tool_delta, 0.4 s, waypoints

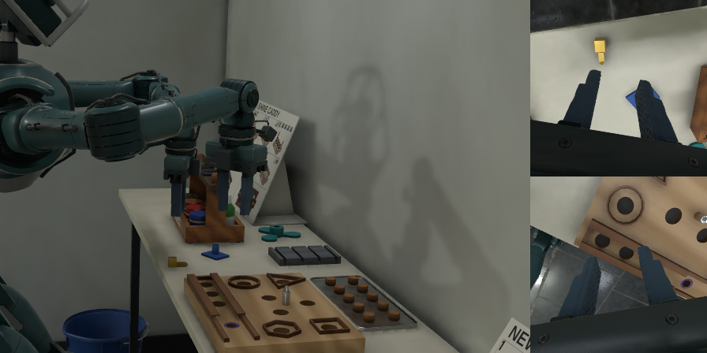R -39 386 1543, 1 100 1, 85 0 -52, 39. L -164 451 1760, 0 100 1, 8 -1 100, 36. Base. Camera 574, 1 21 98, 100 -5 0

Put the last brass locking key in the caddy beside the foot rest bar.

R500500500500500500501 L508469572501500472500 B500500500
